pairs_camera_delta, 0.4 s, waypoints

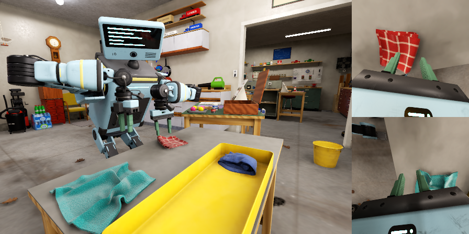R -208 49 701, 2 98 19, 89 7 -45, 31. L -62 77 857, 8 97 21, -90 16 -40, 53. Base. Camera 302, -2 -98 -18

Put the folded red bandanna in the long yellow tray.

R: position x=+0 y=+0 z=+0 | L: position x=+1 y=+60 z=+11 rotation rx=+0.0 ry=+0.1 rz=+0.0 | base forward=+0 left=+0 turn_left=+0.0
